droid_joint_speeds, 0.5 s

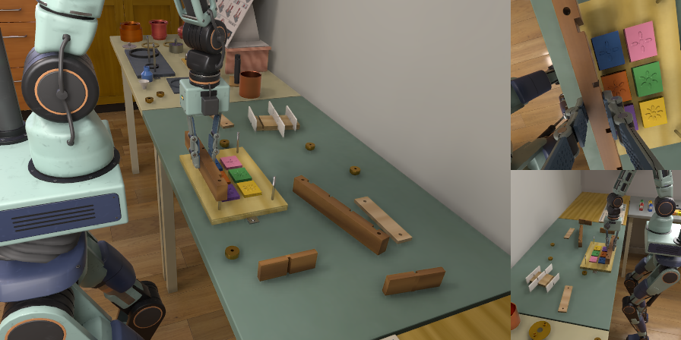R joints 0 14 23 143 -11 24 -57, 297 115 85, 0 2 -100, 100 0 0, 23. Torso joints 372. Base. Camera 58 -701 564, 36 78 -51, 92 -38 6

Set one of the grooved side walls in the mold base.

[-0.13, 0.17, -0.13, 0.02, -0.17, -0.18, 0.16, 1.00, 0.000, 0.000, 0.000, 0.000]
